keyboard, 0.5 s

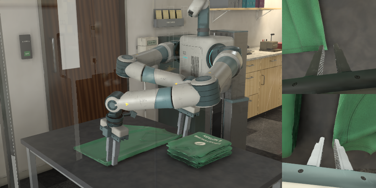R 195 577 1538, -11 99 12, -66 -17 74, 26. L -130 578 1247, -11 99 12, 66 16 -74, 25. Base. Camera 610, 0 23 97, 100 2 0

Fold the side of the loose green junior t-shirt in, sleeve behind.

R> r16 s3 k4 l3 z4 L> d3 r16 s2 k4 l3 z4
